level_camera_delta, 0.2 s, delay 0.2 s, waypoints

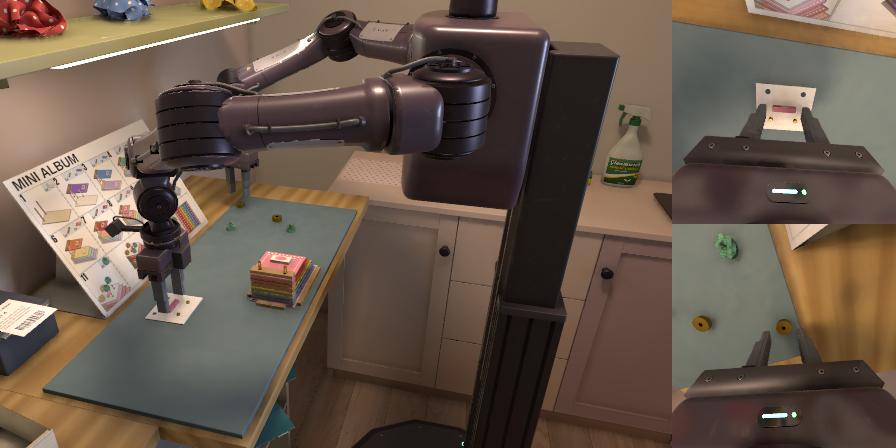R -251 554 1274, 0 100 0, -87 0 49, 38. L -305 578 810, 0 100 0, 20 0 98, 50. Base. Camera 615, 1 46 89, 100 -2 0

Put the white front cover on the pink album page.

R500500500500499500500 L500510501500500500500 B500500500
